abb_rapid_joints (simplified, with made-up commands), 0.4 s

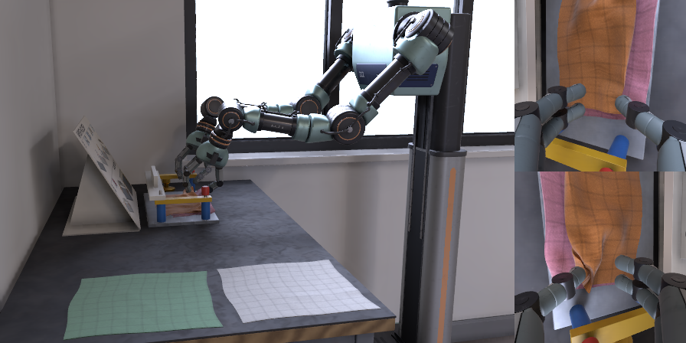R joints 37 -10 60 6 -75 -1, 686 -88 79, 36 26 -90, 92 3 38, 30, tips 0 -24 146, 12 23 147, -12 23 147. L joints 34 -11 65 3 -76 3, 677 87 80, 37 -24 -90, -93 -3 -38, 31, tips 0 24 145, 12 -23 147, -12 -24 147. Torso joints 761. Base. Camera 817 1583 426, -20 -96 -19, -98 20 1
T_ROB_R: MoveAbsJ [37.0,-10.1,60.5,5.7,-75.1,-0.6], v10, fine, tool0;
T_ROB_R: g_MoveTo 30.4;
T_ROB_R: Set_thumb [0.0,-24.2,145.6];
T_ROB_R: Set_index [11.5,23.4,146.8];
T_ROB_R: Set_middle [-11.5,23.0,146.8];
T_ROB_L: MoveAbsJ [34.3,-11.4,64.9,2.6,-76.1,3.4], v10, fine, tool0;
T_ROB_L: g_MoveTo 30.6;
T_ROB_L: Set_thumb [0.0,24.4,145.1];
T_ROB_L: Set_index [11.5,-23.0,146.6];
T_ROB_L: Set_middle [-11.5,-23.6,146.7];
Set_torso [761.3];
Set_base [0.0,0.0,0.0];

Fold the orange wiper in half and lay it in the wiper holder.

T_ROB_R: MoveAbsJ [40.7,-10.6,57.3,3.5,-76.9,0.9], v50, fine, tool0;
T_ROB_R: g_MoveTo 30.5;
T_ROB_R: Set_thumb [0.0,-24.7,146.1];
T_ROB_R: Set_index [11.5,24.1,146.6];
T_ROB_R: Set_middle [-11.5,22.8,146.7];
T_ROB_L: MoveAbsJ [38.6,-11.5,60.6,1.3,-77.3,4.8], v50, fine, tool0;
T_ROB_L: g_MoveTo 30.4;
T_ROB_L: Set_thumb [0.0,24.3,145.1];
T_ROB_L: Set_index [11.5,-23.6,146.5];
T_ROB_L: Set_middle [-11.5,-23.2,146.6];
Set_base [0.1,0.1,0.0];
